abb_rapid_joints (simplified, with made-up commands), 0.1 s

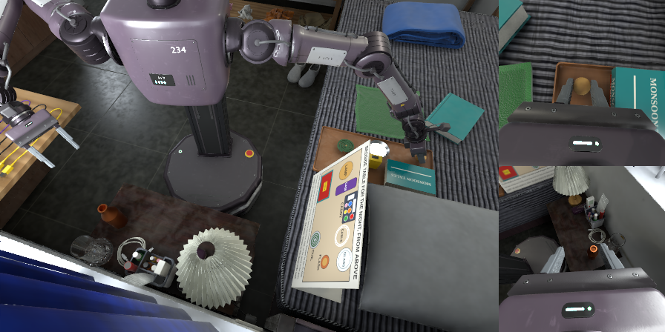R joints 72 131 -80 138 -42 35 -124, 307 -324 356, 40 58 -71, 82 -57 0, 70. L joints 32 87 -130 48 14 5 -6, 100 885 94, 16 55 -82, 96 -27 1, 33. Torso joints 508. Base. Camera 696 237 973, -51 -3 -86, -4 100 -1
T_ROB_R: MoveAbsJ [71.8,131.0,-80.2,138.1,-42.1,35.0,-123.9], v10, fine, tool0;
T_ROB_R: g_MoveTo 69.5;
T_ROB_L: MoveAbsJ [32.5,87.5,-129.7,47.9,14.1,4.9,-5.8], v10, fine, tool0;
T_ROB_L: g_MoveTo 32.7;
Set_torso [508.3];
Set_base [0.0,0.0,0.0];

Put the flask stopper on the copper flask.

T_ROB_L: MoveAbsJ [32.6,87.8,-129.6,48.5,14.1,4.2,-6.2], v30, fine, tool0;
T_ROB_L: g_MoveTo 27.8;
Set_base [0.0,-0.1,0.0];
